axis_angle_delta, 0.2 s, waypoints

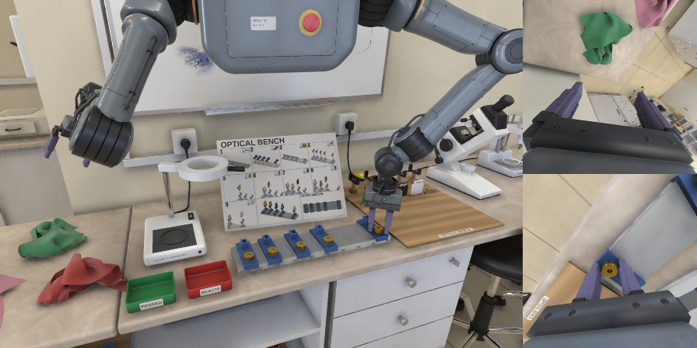R -22 -311 50, 0 0 -100, 47 88 0, 34. L 191 592 257, 0 57 -82, -48 72 50, 94. Base. Camera -766 142 562, 91 -13 -39, -14 -99 -2

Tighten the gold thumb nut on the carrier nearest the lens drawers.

right position: 0.0 0.0 0.0; rotation: 0.00 0.00 1.00 27.3
left position: -0.1 0.0 0.1; rotation: 0.11 -0.65 0.75 0.2
base: 0.0 0.0 0.0
